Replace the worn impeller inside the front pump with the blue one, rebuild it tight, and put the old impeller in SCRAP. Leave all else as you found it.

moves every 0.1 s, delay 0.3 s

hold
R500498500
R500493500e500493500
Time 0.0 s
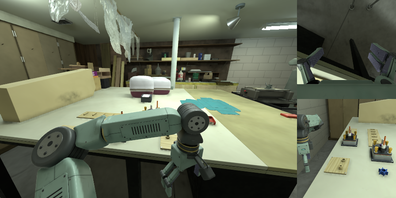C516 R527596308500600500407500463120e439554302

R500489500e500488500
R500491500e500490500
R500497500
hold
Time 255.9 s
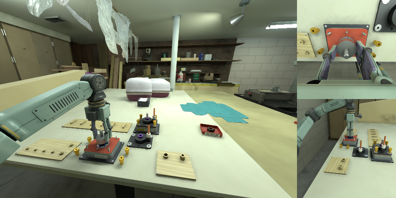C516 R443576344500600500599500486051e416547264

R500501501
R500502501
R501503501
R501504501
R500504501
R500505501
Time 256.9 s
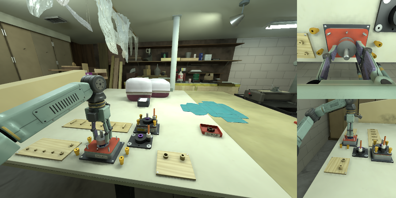C516 R443577345500600500599500486051e416548264

R500508501
R500510501
R500511501
R500513501
R500514501
R500515501
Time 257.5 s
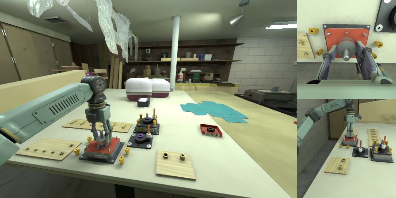C516 R443578345500600501599500486051e416548264

R500517501
R500517501
R500516500
R500516500
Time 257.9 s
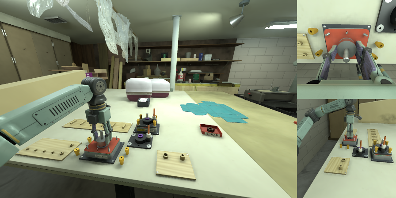C516 R443579345500600501599500486051e415549264

R499516500
hold
R500514501
hold
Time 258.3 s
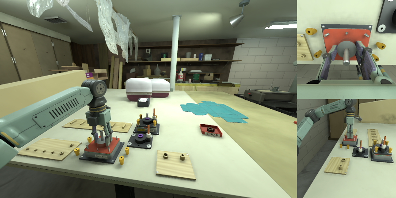C516 R443581345500600501599500486052e414550264

hold
R500506501499500500511
R500501501
R500499500
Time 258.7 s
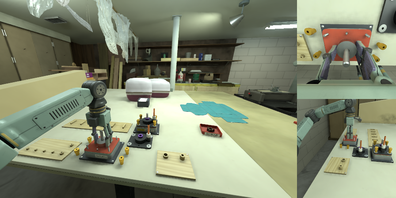C516 R443582345500600501599500486051e414550264

R500498499
hold
hold
hold
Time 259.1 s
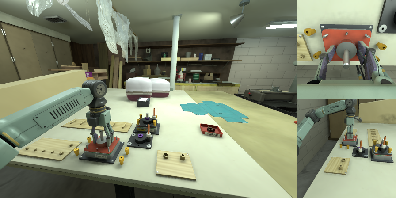C516 R443582344500600500599500486063e415550264

hold
R500491500
R500482501
R504480504500496500500
R509485509500490500513
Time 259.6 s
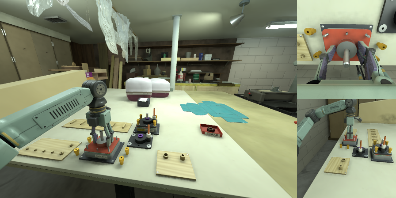C516 R443582344500600500599500486063e415550263

R518489519500478500500e515490521
R527491528500465500500e519494532
R535492532500457500500e522496538
R539492530500455500500e525495535
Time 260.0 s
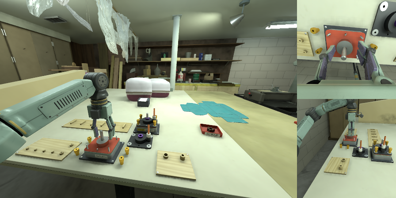C516 R445574347500600500600500498065e418545266

R543491521501453500500e523497531
R546490510501454501500e522494521
R549491502500454500500e521491516
R548491498500457500500e519494515
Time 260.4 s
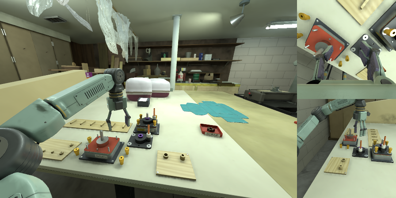C516 R461570360500600499581500558076e428543281

R537494497500467500500e513499512
R524497498500478500500e508500508
R512498499500489499500e503501504
R503499499e500501501
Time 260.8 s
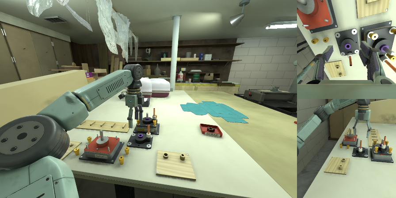C516 R482566361499600500529500596076e437540290

Re499501499
R499500500500500500500
hold
hold
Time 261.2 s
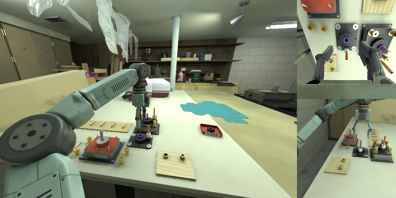C516 R486565360500600500515500599076e440540292

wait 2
R500508500
R500516500
R500522501
R500525500
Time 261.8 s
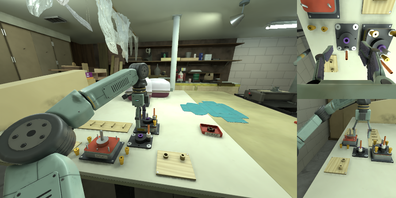C516 R486565360500600500515500599076e440540292

R500525500
R500524500
R500524500
R500523500
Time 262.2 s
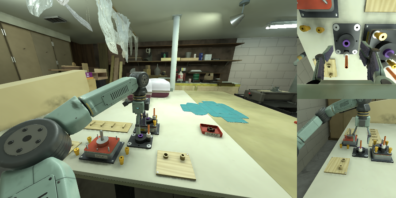C516 R486575360500600500515500599076e436543292

R500520500
R500515500
R499508500
hold
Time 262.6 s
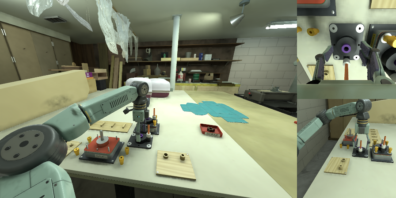C516 R486586361500600500515500599076e433547292

R500500500
R500500500501500500477
hold
R500500500500500500500
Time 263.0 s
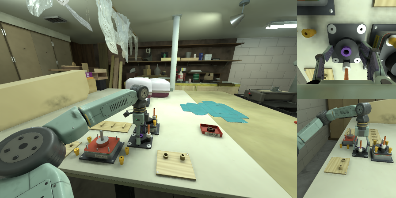C516 R486589361500600500515500599076e432549292

hold
hold
R500500500
hold
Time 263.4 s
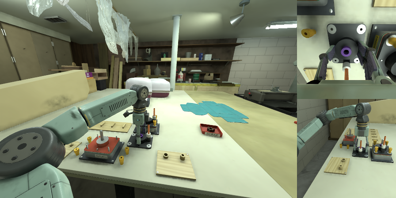C516 R486589361500600500515500599062e431549292

hold
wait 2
R500491500e502500502
R500482500
R499475500
